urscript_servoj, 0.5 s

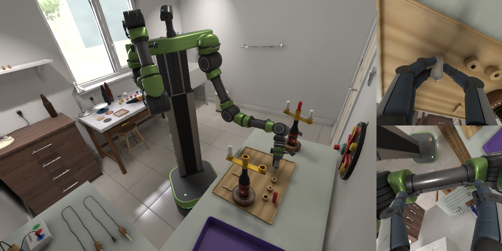R joints -5 78 127 -3 115 2, 276 -198 1448, 0 0 -100, 100 0 0, 126, tips 0 -75 146, 12 74 147, -12 74 147. L joints 27 19 77 37 -80 112, 587 406 818, 0 0 -100, 77 -63 0, 8, tips 0 13 144, 12 -13 146, -12 -11 146. Torso joints 643. Base. Camera 1209 -219 1662, -83 17 -53, 28 95 -13
servoj([-0.0821, 1.3677, 2.2150, -0.0583, 2.0027, 0.0385]) # right
rq_move(0) # right
set_thumb([0.000, -0.075, 0.146]) # right
set_index([0.012, 0.074, 0.147]) # right
set_middle([-0.012, 0.074, 0.147]) # right
servoj([0.4726, 0.3395, 1.3380, 0.6448, -1.3929, 1.9595]) # left
rq_move(238) # left
set_thumb([0.000, 0.013, 0.144]) # left
set_index([0.012, -0.013, 0.146]) # left
set_middle([-0.012, -0.011, 0.146]) # left
set_torso([0.643])
set_base([0.000, 0.000, 0.0000])

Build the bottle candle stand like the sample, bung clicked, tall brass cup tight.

servoj([0.4186, 0.3800, 1.4557, 0.6424, -1.5377, 2.0326]) # left
rq_move(255) # left
set_thumb([0.000, -0.008, 0.134]) # left
set_index([0.012, 0.005, 0.138]) # left
set_middle([-0.012, 0.007, 0.138]) # left
set_base([0.000, 0.000, -0.0001])
